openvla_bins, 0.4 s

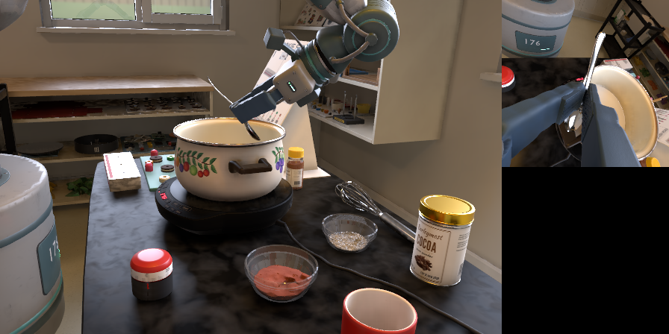R -20 -94 732, -76 41 50, 27 -49 83, 3. Base. Camera 397, 2 -95 -32

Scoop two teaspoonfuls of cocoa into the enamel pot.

136 171 98 135 99 79 0 128 128 128
